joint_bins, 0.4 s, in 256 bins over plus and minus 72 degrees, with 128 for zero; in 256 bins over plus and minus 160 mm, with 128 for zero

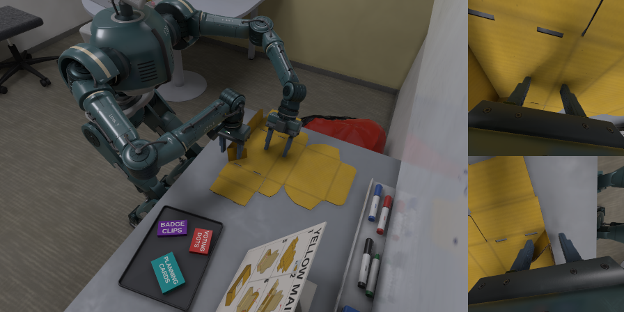R joints 72 25 -74 100 75 -100 -17, 436 -65 791, 0 0 -100, -100 2 0, 50. L joints 90 22 -106 69 118 -58 -55, 557 41 768, -1 -44 -90, 100 -3 0, 59. Torso joints 258. Base. Camera 773 -712 1531, -31 62 -72, 88 47 3

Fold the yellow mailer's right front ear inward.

128 126 128 126 128 128 128 59 128 128 128 128 128 128 128 138 128 128 128 128
